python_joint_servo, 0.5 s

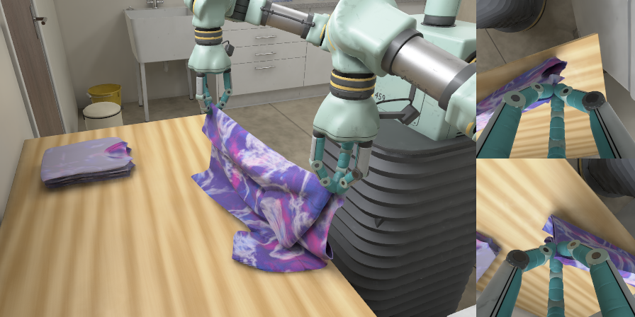R joints 108 36 -92 100 -114 118 104, 489 -170 184, 0 0 -100, -19 98 0, 1, tips 0 -5 147, 8 5 146, -9 6 146. L joints 98 48 -73 119 -125 137 124, 405 224 186, 0 0 -100, -19 98 0, 0, tips 0 6 148, 8 -7 147, -7 -1 146. Torso joints 263. Base. Camera 731 632 509, -31 -82 -49, -93 36 0
right.servo_j([1.891, 0.628, -1.609, 1.741, -1.984, 2.054, 1.807])
right.gripper.move(0.001)
right.move_thumb(0.000, -0.005, 0.147)
right.move_index(0.008, 0.005, 0.146)
right.move_middle(-0.009, 0.006, 0.146)
left.servo_j([1.711, 0.838, -1.270, 2.079, -2.186, 2.390, 2.156])
left.gripper.move(0.000)
left.move_thumb(0.000, 0.006, 0.148)
left.move_index(0.008, -0.007, 0.147)
left.move_middle(-0.007, -0.001, 0.146)
torso.move(0.263)
base.move(0.000, 0.000, 0.000)

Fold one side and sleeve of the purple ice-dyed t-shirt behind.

right.servo_j([1.891, 0.656, -1.595, 1.807, -1.981, 2.059, 1.852])
right.gripper.move(0.023)
right.move_thumb(0.000, 0.018, 0.132)
right.move_index(-0.018, -0.011, 0.126)
right.move_middle(0.018, -0.010, 0.126)
left.servo_j([1.692, 0.847, -1.229, 2.167, -2.170, 2.401, 2.236])
left.gripper.move(0.025)
left.move_thumb(0.000, -0.017, 0.132)
left.move_index(-0.019, 0.011, 0.125)
left.move_middle(0.019, 0.011, 0.126)
